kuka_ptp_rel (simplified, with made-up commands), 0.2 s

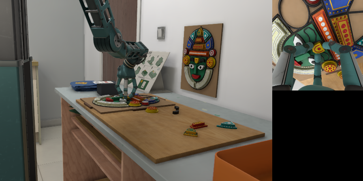R joints -47 25 64 41 -88 91, 328 373 49, -1 1 -100, 71 -70 -1, 29, tips 0 -22 152, 21 12 152, -20 11 152. Torso joints 777. Base. Camera 67 -801 302, 25 95 -18, 97 -25 3

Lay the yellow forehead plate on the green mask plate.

PTP_REL {A1 -0.01, A2 0.01, A3 0.09, A4 -0.01, A5 -0.07, A6 0.08}
GRIP(31.5)
SET_thumb({thumb_x 0.0, thumb_y -1.5, thumb_z 0.0})
SET_index({index_x -0.6, index_y -0.2, index_z -1.0})
SET_middle({middle_x -1.0, middle_y 0.6, middle_z -0.3})
